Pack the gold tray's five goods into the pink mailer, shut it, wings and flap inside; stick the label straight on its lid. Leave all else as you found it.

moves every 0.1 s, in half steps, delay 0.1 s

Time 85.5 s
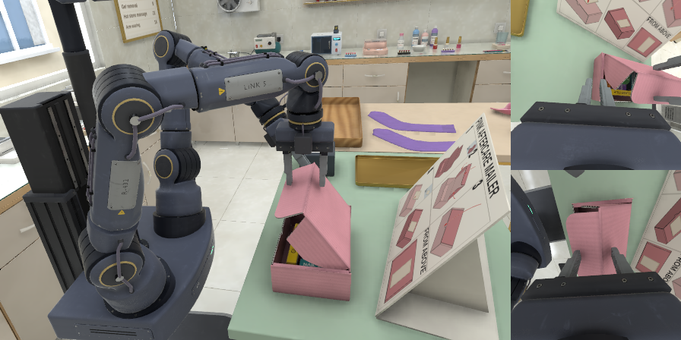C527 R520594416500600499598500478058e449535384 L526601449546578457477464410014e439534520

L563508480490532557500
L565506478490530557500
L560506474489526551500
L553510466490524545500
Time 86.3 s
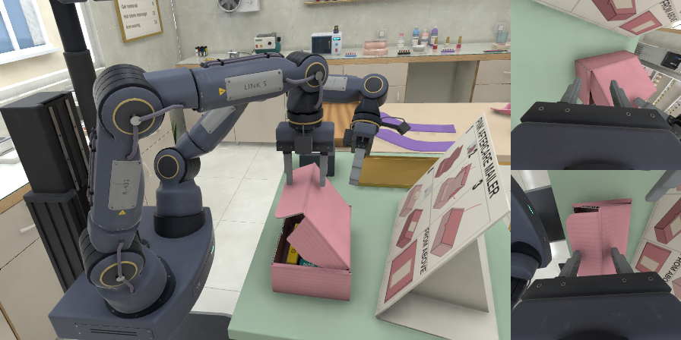C527 R520594416500600499598500478058e449535384 L552609430466575443482436425054e500563490

L502528412500498500500
L501520441
L500510469
hold
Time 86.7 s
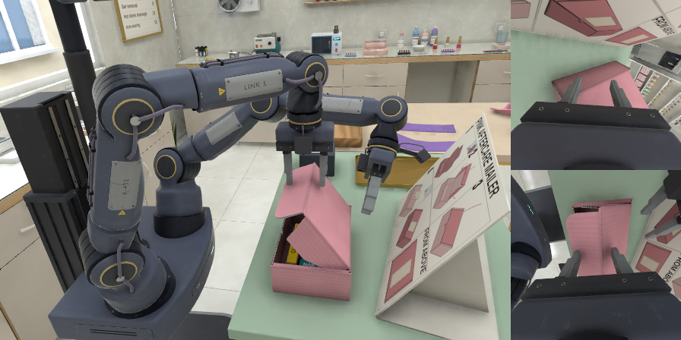C527 R520594416500600500598500478058e448535384 L553614414465575443483436425054e503569482

L498498500500500498500
L498498500
hold
hold
hold
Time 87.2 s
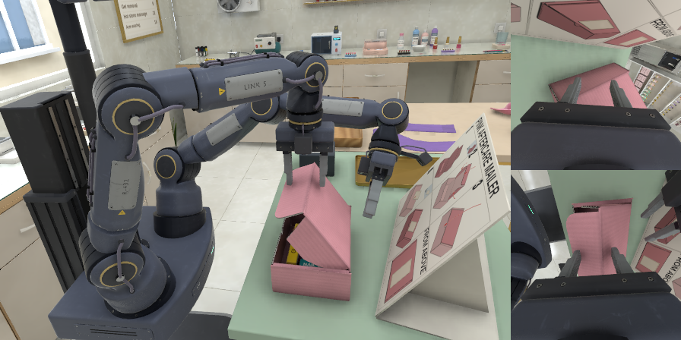C527 R520594416500600500598500478058e449535384 L554615413466575443483436425054e503569481

L498498500
hold
L498498498
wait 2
L496502501
L488518502
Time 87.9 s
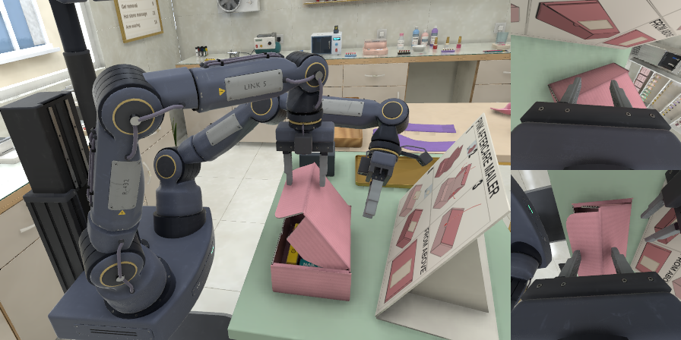C527 R520594416500600500598500478058e449535384 L553615413466575443483436425054e503569481

L481538506
L479552506
L481554506
L477536506
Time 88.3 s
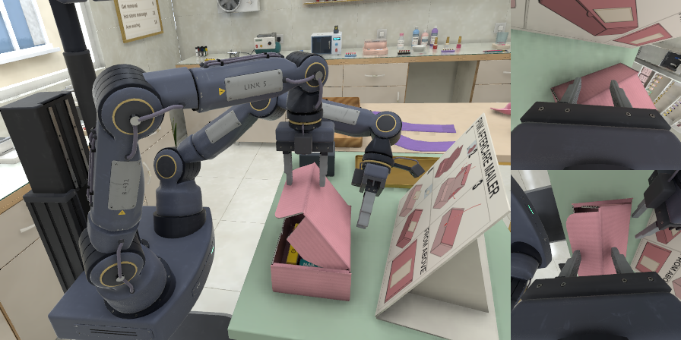C527 R520594416500600500598500478058e449535384 L550624414466575443483436425054e502567484

L477514506
L485500505
hold
hold
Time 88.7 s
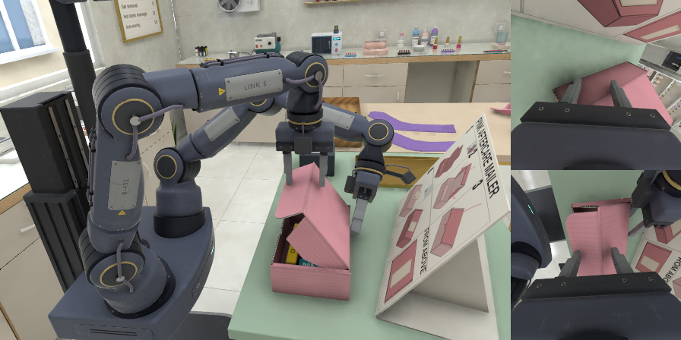C527 R520594416500600500598500478058e448535384 L547627415466575443483436425054e501564487

hold
R498516500499500492500
R496532501497502484500
R494540503497502482500
R496540503495500483500
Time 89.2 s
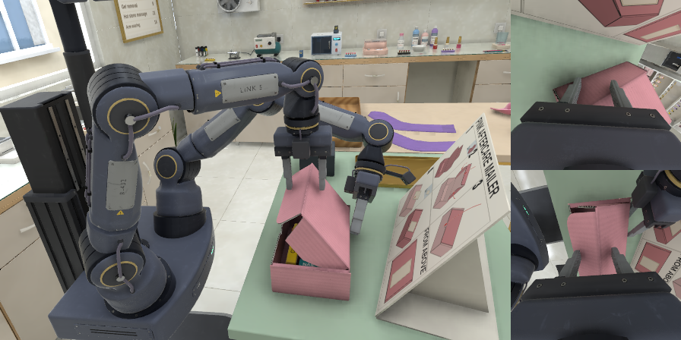C527 R520598416507600498597493477058e445534382 L547627415466575443482436425054e501564487

R494542503494500477500
R492538501493500473500
R488532502493500471500
R488530502493500471500
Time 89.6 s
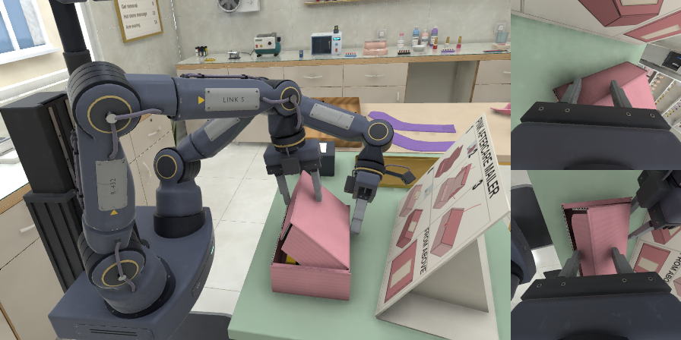C527 R519606417521598495595478478058e440533381 L547627415466575443482436425054e501564487

R490528502493500473500
R490524502494500477500
R488522502
R488518502500500500507
